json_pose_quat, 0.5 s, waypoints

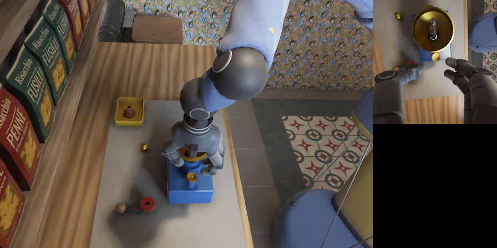R 825 -77 209, -9 -16 -98, -88 47 0, 44, tips 0 -34 176, 15 33 178, -15 33 178. Camera 1049 344 843, -29 -63 -72, -93 36 7
{"arm": {"position": [0.825, -0.077, 0.209], "rotation": [0.080, 0.512, -0.854, 0.046], "gripper": 0.044, "thumb": [0.000, -0.034, 0.176], "index": [0.015, 0.033, 0.178], "middle": [-0.015, 0.033, 0.178]}}

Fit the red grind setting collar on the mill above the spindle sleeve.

{"arm": {"position": [0.904, -0.091, 0.131], "rotation": [0.029, 0.246, -0.969, 0.009], "gripper": 0.045, "thumb": [0.000, -0.034, 0.177], "middle": [-0.015, 0.034, 0.178]}}
